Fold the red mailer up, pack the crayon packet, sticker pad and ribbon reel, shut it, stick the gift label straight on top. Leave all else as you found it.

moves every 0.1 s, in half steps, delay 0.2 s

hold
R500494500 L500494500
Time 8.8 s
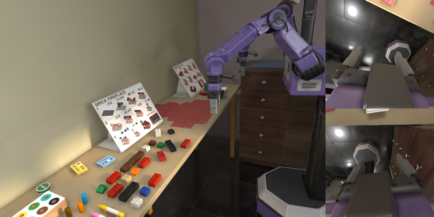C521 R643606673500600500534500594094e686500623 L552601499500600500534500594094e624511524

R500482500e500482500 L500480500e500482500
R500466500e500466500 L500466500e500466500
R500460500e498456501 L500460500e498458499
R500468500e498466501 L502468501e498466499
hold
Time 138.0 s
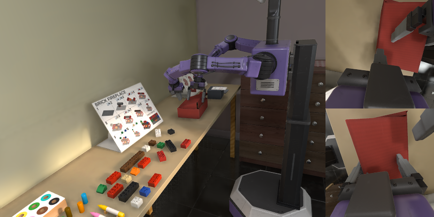C521 R544633624479596480411489543094e621546676 L520625621523590537590496456000e540552530

L574506458
R506502500500500500500 L556528472
R523480498510502517500 L536540483
R548456499517502530500 L524542490
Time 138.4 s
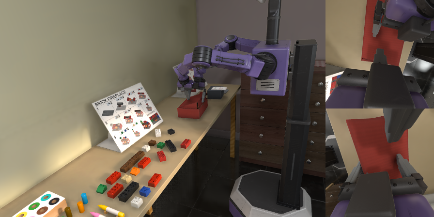C521 R544633624479596480411489543094e621546676 L533622613517591537590500456000e542541518

R570432518515502521500e569416528 L517542492
R582424542508500502500 L514544494
R579432574506502493500 L510546494
R570444599508502492500 L507550498
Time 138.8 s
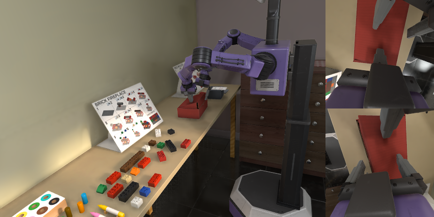C521 R552626625468594487413476543094e626537677 L537628612518591537590500456000e542542517

R564454613510502494500e604484550 L502544499
R558462612511502497500e601496547 L500534500
R543474583
hold
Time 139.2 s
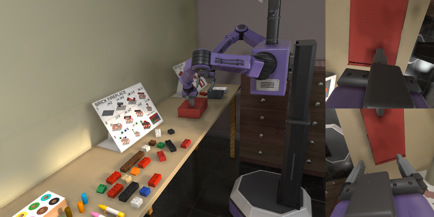C521 R563617640470595492413476543094e642531685 L538636611518591536590500456000e541545518

hold
hold
hold
hold
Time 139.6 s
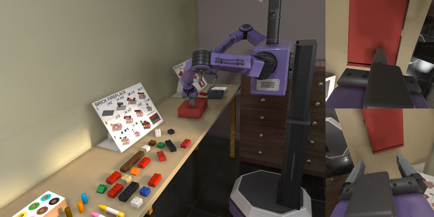C521 R568614648470595494413476543094e652531689 L538636611517591537590500456000e541546519

R499500502
R501500504502500501500 L499502498
R505500518507494506500 L493462488
R513500535513486514487 L484420468498498499500e512466449
R518500547517480521500 L463408431493488502500e519454424
R523498550518476524482 L445426391484478504500e525456410
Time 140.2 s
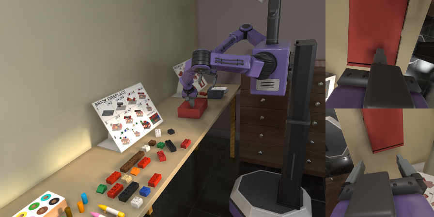C521 R568615649470595495413475542094e652531689 L538636611518592536590500456000e541545518

R524500548520476524500 L433452363477470506500e529466404
R520500547519478522488 L424468350476468506500e533474403
R517500544517480521500 L419474346476468506500
R516500540515482519491 L420476347478470504500
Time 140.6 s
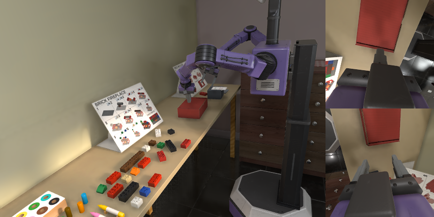C521 R571614657459591500412461528069e663535693 L530623597512594532594500465000e544538505

R517500536514484516500 L428478357478472504500
R515500529513486514488 L436480372480474505500
R513500529511488513500 L445484393482478503500e524504451
R510500524509490511500 L455488415487482503500
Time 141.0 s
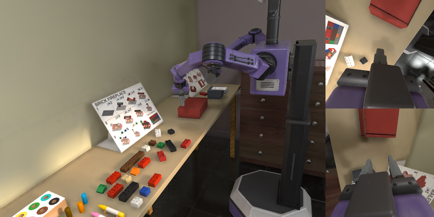C521 R574614663449586503415449515048e674541696 L518619573505597522598499481000e550536490

R506500516506494508500 L471492446
L485496471
hold
hold
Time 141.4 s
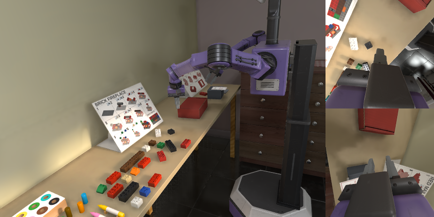C521 R576614667443582504418443507036e681545697 L510617558502599515600500492000e553537483

hold
hold
B499500496
B498500484
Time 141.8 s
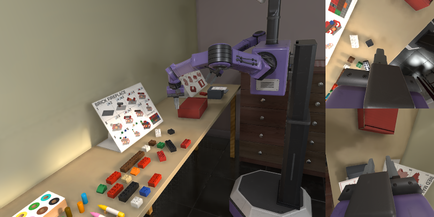C521 R576614668443582505418443506036e681546697 L509617557501599514600500493000e554537483

B495500466
R503500503 L501498502 B493500450
L503498505 B491500439
R505498504 B490501433
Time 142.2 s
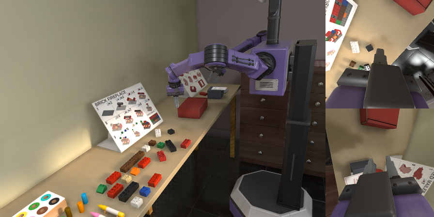C521 R584614672444582509419443512036e688545695 L510617565502599514599500486000e551537487

L501500502 B490501433
R502498499 B491501439
R501500498 B492500450
B494500464
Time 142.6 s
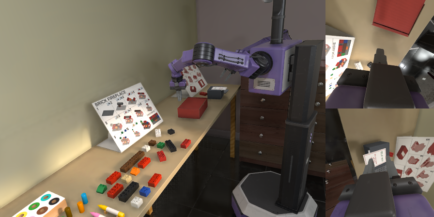C521 R610614682446582519423443527036e716546684 L517617592505599513594500467000e541537507

R496500499 L499500498 B497500481
L497500497
R494500498 L495502496
L497502497
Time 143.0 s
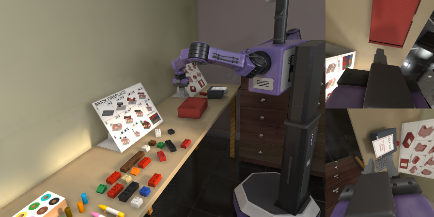C521 R623614685448582524426442534036e732546675 L522617604506599513591500458000e538537519

hold
hold
hold
hold
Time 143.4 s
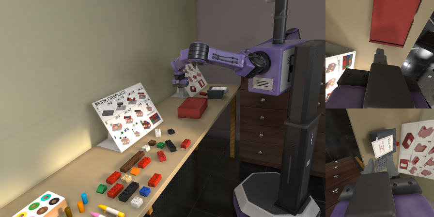C521 R622614684448582524425443534036e731546676 L521617603506599513591500459000e538537519

R498504501
R492522506503500505500
R487542509505500512500
R485550510504500514500
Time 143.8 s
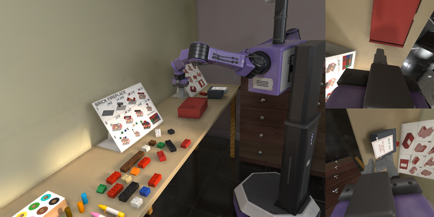C521 R622615685448582524426443534036e731546676 L521617603506599513591500459000e538537519

R485546508504500514500
R490530506
hold
hold
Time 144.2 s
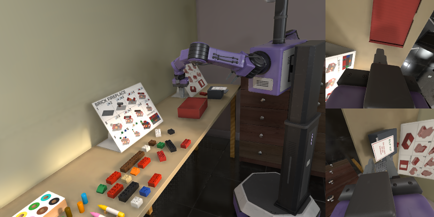C521 R620622686443578526430437533036e729548677 L521617603506599513591500459000e538537519

hold
hold
R490522506503500505500
R481544509506500510500
R470560512507500512500
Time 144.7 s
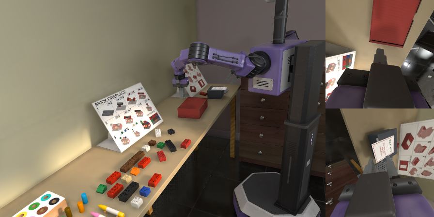C521 R619623686442577527430436532036e729549677 L521617603506599513591500459000e538537519

R465562515505500512500
R463554514504498509500
R465540515
R471514513
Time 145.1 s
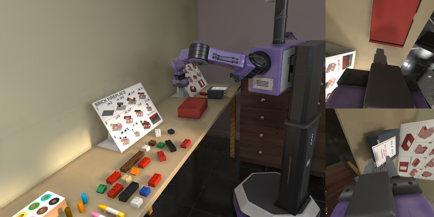C521 R615631688438573529434431530036e724552680 L521617603506599513591500459000e538537519

R481492509
R490478506
R496478501500500500484
R500484500
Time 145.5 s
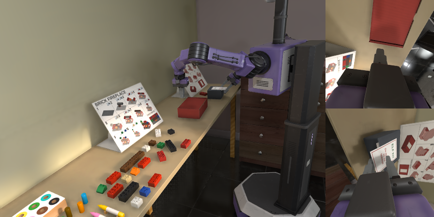C521 R610635690436571529435429529036e718554682 L521617603506599513591500459000e538537519

hold
hold
hold
R502500499
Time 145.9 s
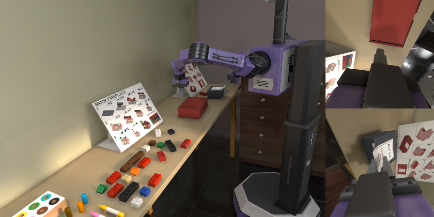C521 R610632690436571529435430529020e719552682 L521617603506599513591500459000e538537519

R502500501500502500480
hold
R500500500
R500500500500500500500
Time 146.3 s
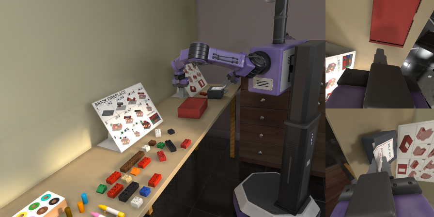C521 R610632690436571529435430529002e719552682 L521617603506599513591500459000e538537519

R498488501
R493464502499500498500
R488442505497500495500
R483428508498500493500e490450493
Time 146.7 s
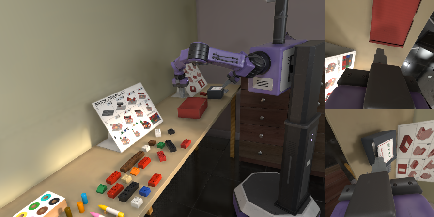C521 R610631691436571529435430530000e719552682 L521617603506599513591500459000e538537519

R484424506496500493500e490448491
R484422506496500493500e491448489
R484426506496500493500e491452489
R486434506498500493500
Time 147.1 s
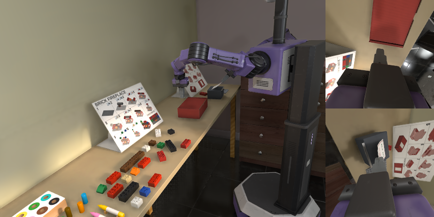C521 R608620692439574528433433531000e718545681 L521617603506599513591500459000e538537519

R488450505
R493470502
hold
hold
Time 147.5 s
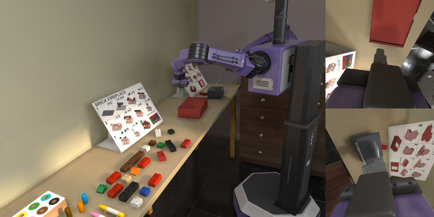C521 R606610692441576527431435532000e717538679 L521617603506599513591500459000e538537519

hold
hold
R458500486499500498500
R415500470
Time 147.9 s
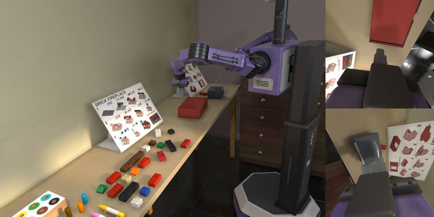C521 R605609693441576527431435532000e716537679 L521617603506599513591500459000e538537519

R378500455499500496500
R361500446e348476493
R358500443499498498500e350488485
R361500440e355498476
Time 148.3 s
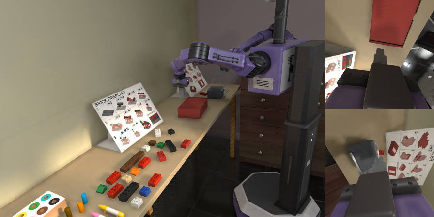C521 R593610689443578526429437532000e704533680 L522617603506599513591500459000e538537519

R370500430e364504468
R380500416501500502500e375504459
R396502396502500507500e392502455
R415504381505500512500e403502452
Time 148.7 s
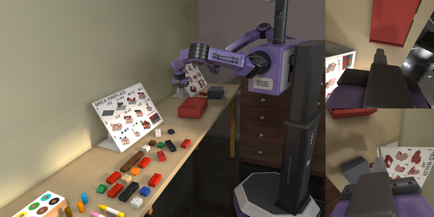C521 R571610679443578526428438532000e680532677 L522617603506599513591500459000e538537519

R431504368506500514500e415500449
R440506365506500516500e418502446
R443506363506500516500e419508442
R443506363506500516500e420510436
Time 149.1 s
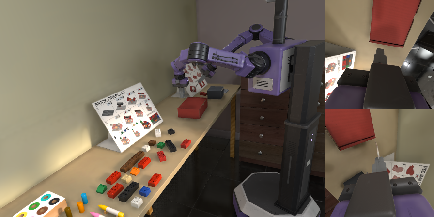C521 R557611660440575528432433530000e663532669 L521617603506599513591500459000e538537519

R446506373506500514500e425516435
R452504383506498514500
R461504404505498512500
R470502423504498509500
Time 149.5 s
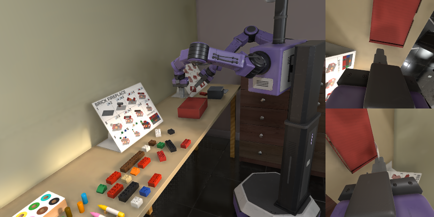C521 R547612639434569530438427528000e650533659 L521617603506599513591500459000e538537519

R480500453
R491500474
hold
R501500498499500502500
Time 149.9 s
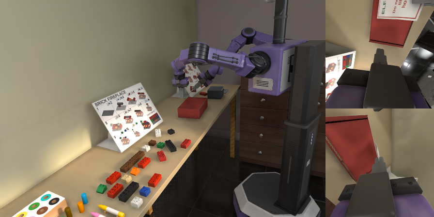C521 R543612627430565531441424526000e642535651 L521617603506599513591500459000e538537519

hold
hold
hold
hold
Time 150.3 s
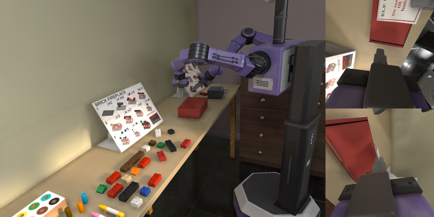C521 R542612627430564531441423526000e642536650 L521617603506599513591500459000e538537519

R502524501503500505500 L511512536498500501500
R506548500506500510500e487532501 L523524573495500503500
R512568495506500514500e483546501 L531536602493500504500
R518572495505500512500e484546500 L537538612493500504500
R526572489e485546500 L537536606493500502500
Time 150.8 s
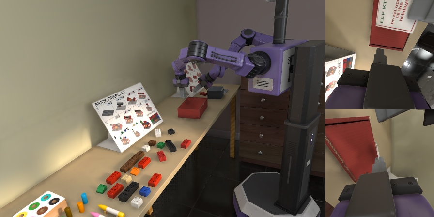C521 R543616626428562532444421525000e641537650 L523619609505599511591500459000e537535524

R532568484501500504500 L532532592495500503500
R529560485 L527526574
R524550490 L521524560498500501500
R514534494 L514532539
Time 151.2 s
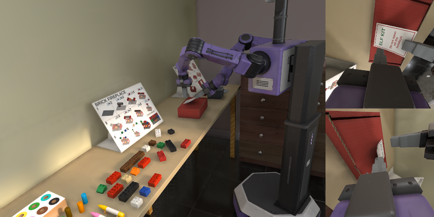C521 R547628625425558533447418524000e639545650 L529625626504600507591499459000e538534545

L507544521
L502550507
L500548500
R501500498 L502542501e495522509
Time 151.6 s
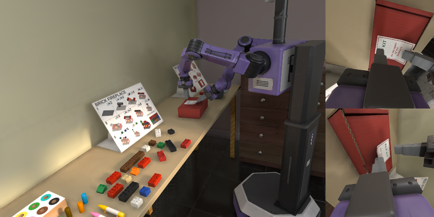C521 R549633624425557533448418524000e638549650 L531631632503600506591499459000e540537554

L502534501e496520507
Le497514503
R500500500500500500513 L500510500
hold
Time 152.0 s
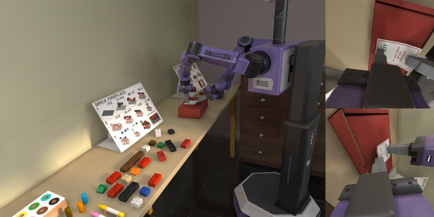C521 R549633624425557533448418524000e637549650 L531637632503600506591499459000e539540556

hold
R499500502
R500500500
R507494498
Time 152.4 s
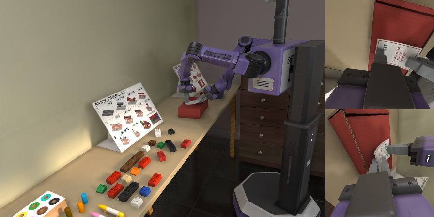C521 R549633624425557534448418524013e637549650 L531637632503600506591500459000e539541556

R520484495
R544468500498500493500
R563454512494500484500 L501506498
R570450547488500470500e565422551 L505494497
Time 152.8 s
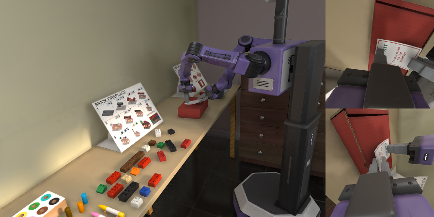C521 R551632623425557533448418524013e638548650 L531637632503600506591500459000e539541556

R569454580481500455507e585418561 L514482494
R564458605477500448500e593426561 L538480482
R562456613474500445505e594442558 L560486473
R559454614472502444500e586466555 L557506474
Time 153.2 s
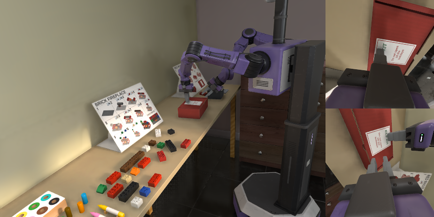C521 R562625631437572529434430529020e646537657 L532636631503600506591500459000e539540556

R557450616472504444505e577490553 L538524484
R549444614470510450500 L517528492
R543438614471516456510 L507516498500500500500
R537432612471524463500 L507494496
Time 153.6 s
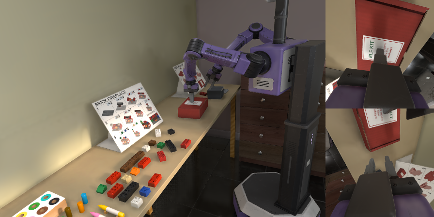C521 R571617649462590519418457538031e661530666 L540637628503600506591500459000e540536553

R534432607474524466509 L517482492
R524448577482518476500 L536480483
L552486477
R506488514 L550508477
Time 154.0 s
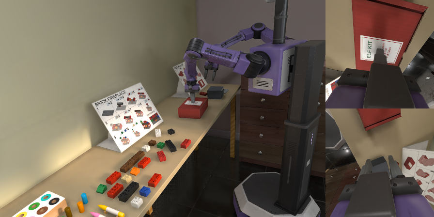C521 R578607667483598508417481553050e667530671 L542636627503600506591500459000e540536553

L535524485e499504504
R501500502501502498500 L517526492
R499500502 L505510497
L495468495
